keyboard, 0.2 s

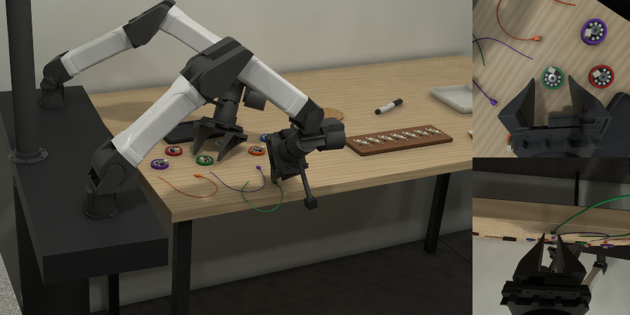R 147 848 1678, -29 63 72, -93 1 -38, 24. L -27 843 1786, -21 88 -42, -89 0 45, 65. Camera 865, 2 43 90, 100 -5 0

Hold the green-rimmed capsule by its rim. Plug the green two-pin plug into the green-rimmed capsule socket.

R> a1 f1 L> f1
